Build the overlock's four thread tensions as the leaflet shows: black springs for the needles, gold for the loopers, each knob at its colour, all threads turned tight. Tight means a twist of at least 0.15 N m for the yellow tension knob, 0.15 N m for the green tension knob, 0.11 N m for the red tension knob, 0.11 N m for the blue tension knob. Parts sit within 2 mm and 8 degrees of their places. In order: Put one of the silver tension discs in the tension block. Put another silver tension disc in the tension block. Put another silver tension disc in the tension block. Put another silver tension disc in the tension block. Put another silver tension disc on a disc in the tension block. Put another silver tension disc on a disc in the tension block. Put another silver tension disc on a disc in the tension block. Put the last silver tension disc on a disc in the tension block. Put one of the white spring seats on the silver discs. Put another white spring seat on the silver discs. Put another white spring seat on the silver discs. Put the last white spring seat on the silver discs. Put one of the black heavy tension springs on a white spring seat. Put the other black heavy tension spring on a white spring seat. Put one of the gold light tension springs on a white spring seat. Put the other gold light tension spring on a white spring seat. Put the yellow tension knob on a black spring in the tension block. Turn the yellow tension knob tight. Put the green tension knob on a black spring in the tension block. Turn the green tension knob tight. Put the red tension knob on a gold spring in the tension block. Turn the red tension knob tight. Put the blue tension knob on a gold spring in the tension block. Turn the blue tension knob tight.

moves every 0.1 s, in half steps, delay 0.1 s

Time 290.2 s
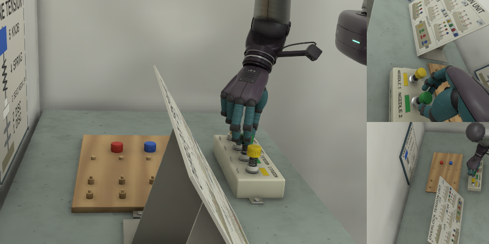C517 R536581503500600500472500404025t515527624i524566625m506567625r490541562l478539556e536460478

R502498504500364500500r500500502l500500502
R500500504500364500500r500500502l501500502
R500500504500364500500r500500502e529530442
R500500502500364498500
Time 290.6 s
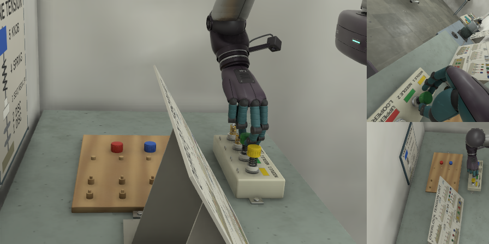C517 R536581504499600500552500415025t515527624i524566625m506567625r490540565l479539559e539465470

R500498502500364498500r500500501l500500501
R500498502500366500500
R500498502500366500500e573518422
R500500500500364500500e590526413
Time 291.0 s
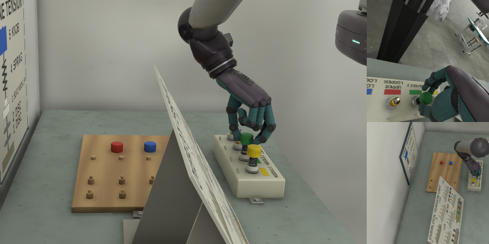C517 R536581504500600499598500481025t515527624i524566625m506567625r490540566l479539560e549468458

R500500500502364500500
R500500498502366500500
R500498500502398500500
R500498500500442500500
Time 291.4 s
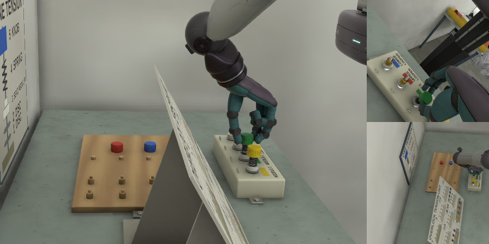C517 R536581504500600500582500557025t515527624i524566625m506567625r490540566l479539560e566470445

hold
hold
R502500500
hold
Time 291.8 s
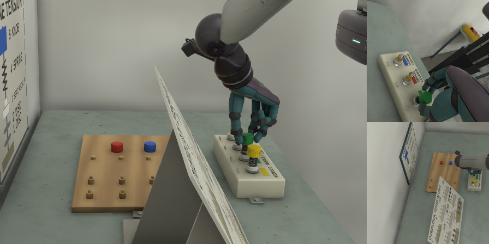C517 R536581504500600500577500564025t515527624i524566625m506567625r490540566l479539560e568470445

hold
R502500502500508500500t500504500i499495500m501496500
R502500502500522500500
R502500502500560502500t500499500i500495500m500496500
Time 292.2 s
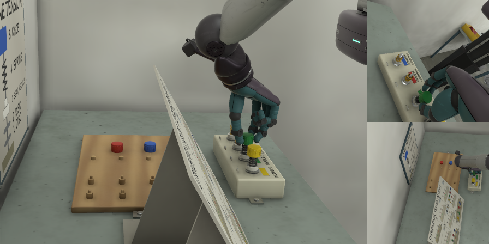C517 R536581503500600500580500560020t514528624i524563626m507564625r490540566l479539560e567470445

R504500502500598502500i500499500m500496500e426508542
R502500502500624500500t501506499i500498499m500499500
R500500502498632500500t502515497i499494498m500496498r500500498l500500498
R500498502498634500500t503522493i498490496m499492496r500500497l501500497
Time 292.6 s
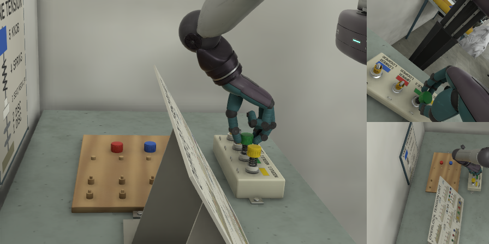C517 R536581503500600501600500507018t514529624i524562625m507562625r490540566l479539560e557471451

R502498502498636500500t503521493i498488496m499490495r500500497e428488572
R504498502498636500500t504521493i498487496m499490496r500500497l501501497
R504498502498634500500r500500497
R502498502498634502500l500500498e458474563
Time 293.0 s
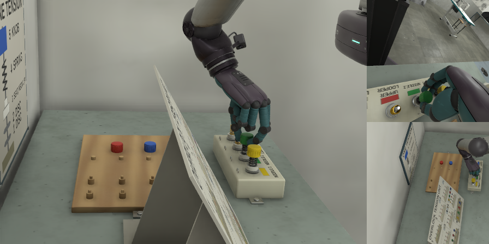C517 R536581504500600500565500424015t514531624i524561625m506561624r490540561l479540555e541468466

R502498502500634502500r500501497l500500498
R502498502500636502500e480472544
R502498502500634500500r500501497l500501498
R502498502500634500500
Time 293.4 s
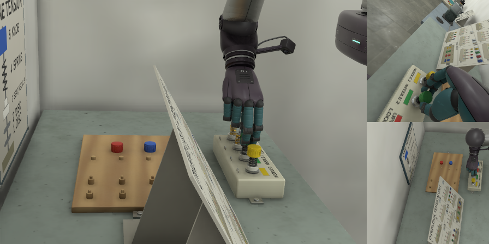C517 R536581503500600500487500401015t514530624i525561625m506561624r490541558l478540553e537463475

R502498502500634500500e505470516
R502498502500634502500r500501499l500501499
R502498502500632502500e528472480
R502498502502630502500e548472458
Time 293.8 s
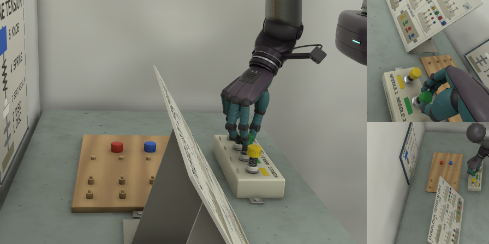C517 R536581503500600500418500443015t514530624i525561625m506561624r490542557l478541552e538458476

R502498502502628500500e577470424
R502498504502626502500
R502498504502624502500e603460427
R504498500500594502500t503522492m500493497r499501499
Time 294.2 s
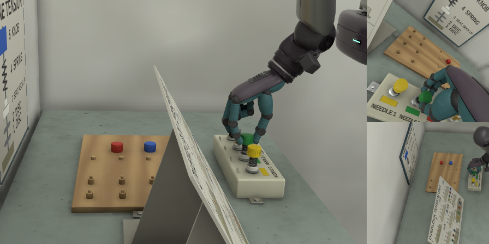C517 R535581504500600500402500518015t515530624i525561625m506559624r490542556l478542551e552452465

R504498498500552500500
Rt502521493l500500499
Rt502514496i497490497m500496499
R502498500500500500500
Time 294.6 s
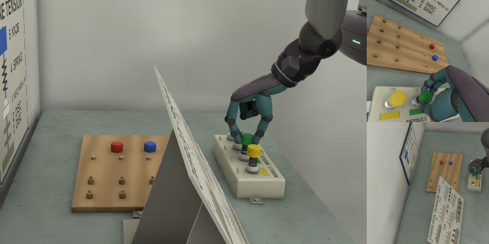C517 R536581504500600500408500540015t514531624i525562626m506560624r490543556l478542551e558449462

hold
R502500502t502513496i498490497
R502500502500494500500t501506499i499495499m500498499
R502500502500486500500t500499500i500501500m500501500
R502500504500456500500t500498500i500503500m500503500
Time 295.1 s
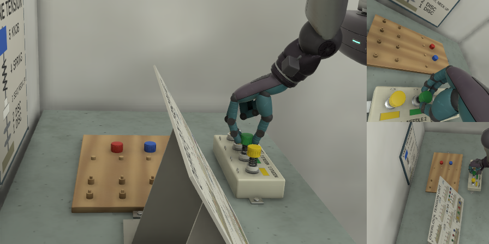C517 R536581503500600500408500538017t514530624i524563626m505561625r489543556l478542551e557449462

R500500502500420500500t500496500i500504500m500505500
R500500502500392500500e422546543
R502500500498378500500m500502500
R506500501498372498500e432552542
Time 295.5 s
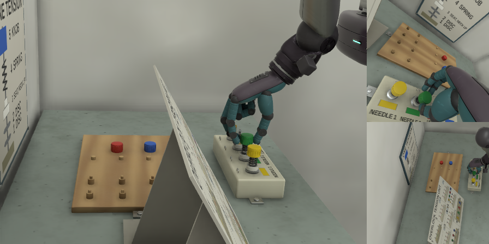C517 R535581504500600501400500490025t514526624i524567626m505566625r489543556l478542551e546456468

R506498501498368498500
R506498503498366500500t500501500i500501499r500499502l500499501e460546523
R504498504498364500500m501501500r500498506l501498505
R504500504498364498500r500499505l501499504e489544489
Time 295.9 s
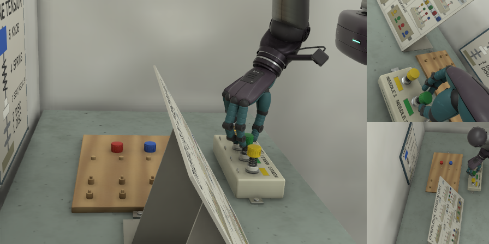C517 R535581503500600501431500428026t514526624i524567626m505566625r490543556l478541551e539461472

R502498504498364498500r500499503
R502498504498364498500r500500502l500500502e511540463
R502498504500364500500i500499500
R502500504500364500500r500500502
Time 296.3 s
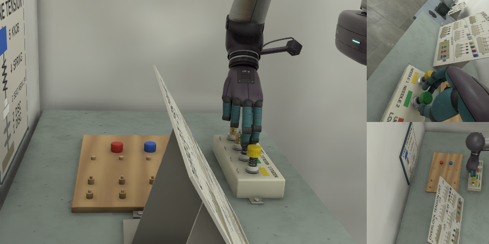C517 R536581503500600500517500402026t515526624i524568625m506567625r490541562l478540556e540470467

R500500502500366500500r500500502l501500502e541530441
R500500504500366498500r500500502
R500498502500366498500r500500502
R500498502500366500500l500500501e574520430
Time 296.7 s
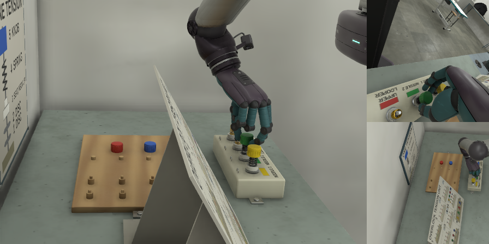C517 R536581504500600500585500447025t515526624i524567625m506567625r490541564l479540558e548475457

R500498500500366500500l500500501
R502500500502366500500r500499501
R502500500502366500500
R502500502502386500500l501499501e601506446
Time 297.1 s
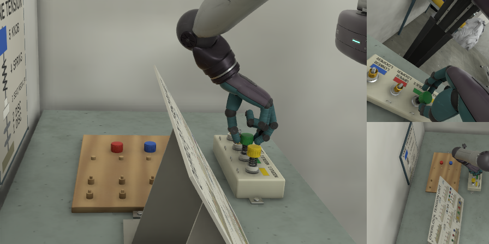C517 R536581504500600500596500527025t515526624i524567625m506567625r490540566l478540559e564476445

R500498500500430500500
hold
hold
R502500502
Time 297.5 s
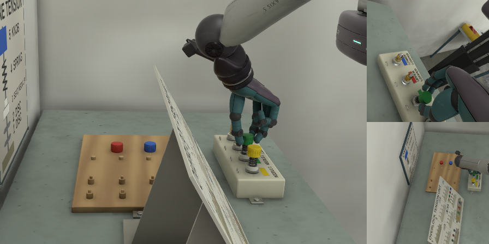C517 R536581503500600500577500563025t514526624i524567625m506567625r490540566l479539560e572477441

hold
hold
R502500502500508500500t501505500i500496500m500496500
R502500502500522500500
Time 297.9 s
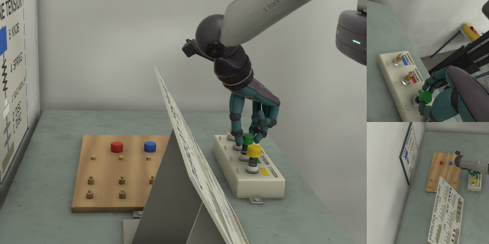C517 R536581503500600500578500562023t515527624i524566625m506566625r490540566l479539560e572477441

R502500502500558500500t500505500i500496500m500496500
R502498502500596500500t500499500i500495500m500495500
R502500502500624500500t501506498i499498499m500498499
R502500504500634500500t503515496i499495498m500496498r500500497l500501498e400496568
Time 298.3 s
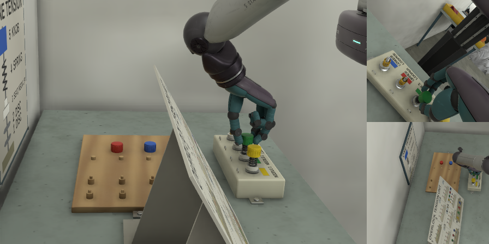C517 R536581503500600501598500518018t514528625i524562625m507562625r490540566l479539560e560476447

R502498502498636500500t504523492i498492497m499493496l501500497
R502498502498636500500t505523492i498491497m499491496r500500497l501500497e424484566
R504498502498636502500t505523492i498490497r500500497l501500497
R504498502498636502500r500500497
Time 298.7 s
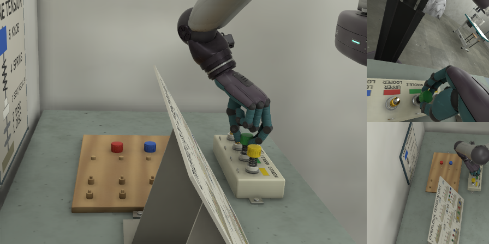C517 R535581503500600501579500439015t514531624i523562625m506561624r490540562l479539556e545474459

R504496502498636500500r500500497l500500498e455472558
R504496502498636500500r500501497l500500498
R504498500500636500500
R504498500500636500500r500501498l500501498e485462539
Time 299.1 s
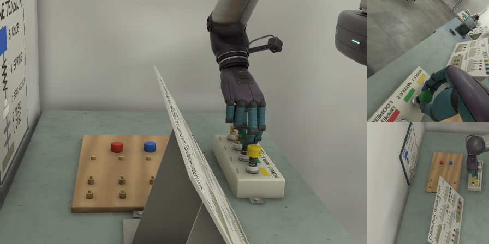C517 R536581504500600500508500400015t514531624i523562625m506561624r490540559l479539553e538469469

R504496500500636500500e498464524
R502496500500634502500
R502496500500636502500r500501498l500501499e520464500
R502496502500636502500
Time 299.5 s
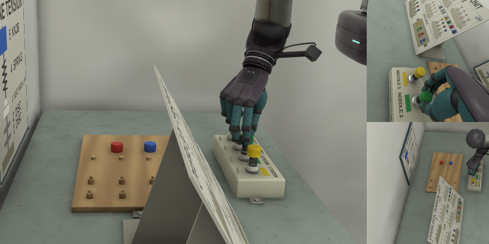C517 R536581504500600500432500427015t514531624i523562625m506561624r490541557l478541552e539463472

R502496502500634502500
R502496502500630500500r500502499l500501499e566446458
R502496502502628500500
R502496502502624500500
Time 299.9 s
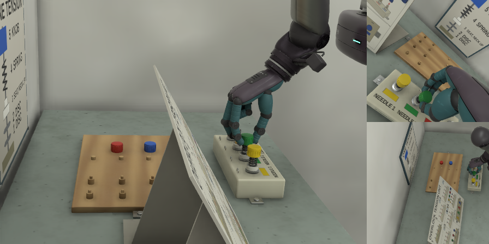C517 R536581504500600500400500498015t515531624i523562625m506560624r490543556l478542551e548454466

R504496500500596502500
hold
R502498500500520500500
Rt504521492m500493497
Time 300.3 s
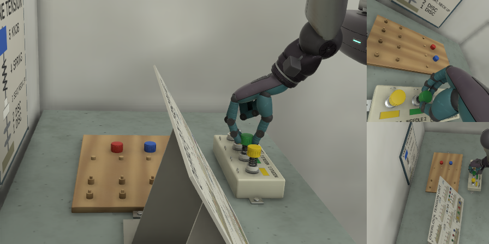C517 R536581504500600500408500539015t515531624i523562625m506561624r490543555l478542550e557450461

Rt503516495i499492497m500496498
Rt503514496i499493498m500496499
R502496502500494500500t501506498i499497499m500498499
R500496502500486500500t500499500i499500500m500499500
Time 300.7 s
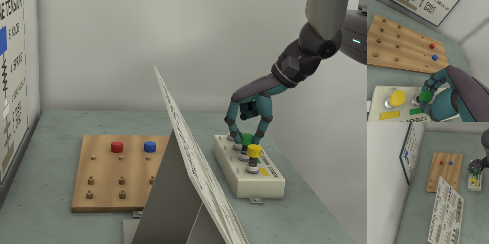C517 R536581504500600500408500539016t515531624i524563625m506562625r490543555l478542550e558449461

R500498502500456500500t500498500i500502500m500502500
R500498502500420500500t500497500i500503500m500503500
R502500502500392500500e422546545
R504500502498378500500
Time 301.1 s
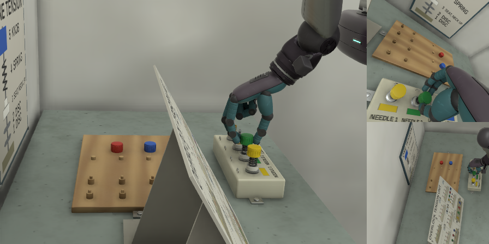C517 R535581504500600502400500499024t515526624i523566625m506564625r490543555l478542550e549453466

R506500501496372498500e432554542
R506498501496368498500
R506500503498366498500e460544521
R506500505498364500500e473544506
